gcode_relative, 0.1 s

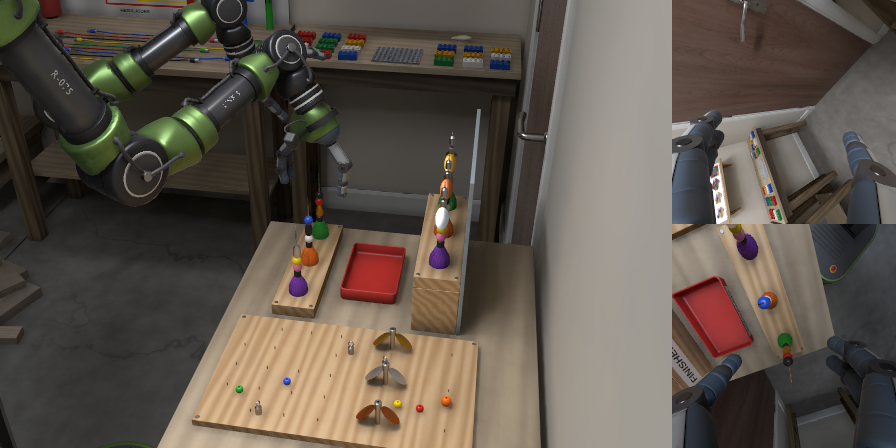R 567 -35 148, -3 4 -100, -65 76 5, 94, tips 0 -56 146, 12 55 147, -12 54 147. L 642 222 226, 83 0 -56, -56 0 -83, 126, tips 0 75 145, 12 -74 147, -12 -74 147. Base. Camera 126 -1176 826, 33 78 -53, 92 -40 -1

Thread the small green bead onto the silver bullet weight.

T1 G91 G1 X-14.9 Y-18.6 Z0.0 A-0.3 B-0.2 C-3.4 S75.2
T1 M100 (thumb) 0.0 3.6 -1.0
T1 M100 (index) 0.0 -3.4 -1.5
T1 M100 (middle) 0.0 -3.5 -2.0
